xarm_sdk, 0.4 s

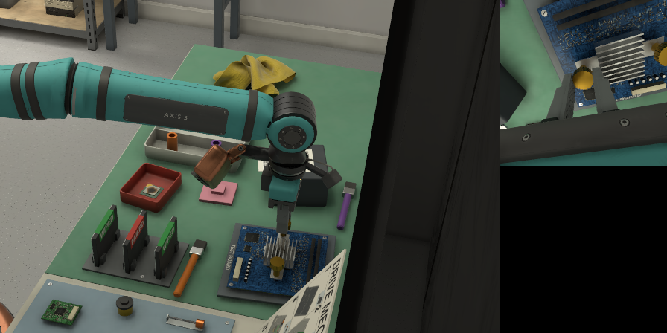R 839 222 68, 0 0 -100, 9 -100 0, 23. Camera 1078 -896 1056, -21 77 -60, 96 29 3
arm.set_servo_cartesian([838.6, 221.8, 68.3, -179.9, 0.0, 4.9])
arm.set_gripper_position(181)

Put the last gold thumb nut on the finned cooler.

arm.set_servo_cartesian([839.2, 221.8, 64.3, -179.9, 0.0, 4.9])
arm.set_gripper_position(2)
